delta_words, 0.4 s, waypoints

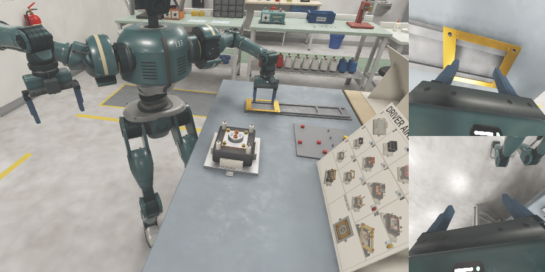R -424 369 671, 0 100 0, 79 0 62, 110. L 295 560 1153, 1 100 0, -99 1 13, 78. Base. Camera 604, 0 56 83, 100 -1 0

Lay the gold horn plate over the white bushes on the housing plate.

R tipaway 0 L left 2 down 17 tipaway 0 B500500500
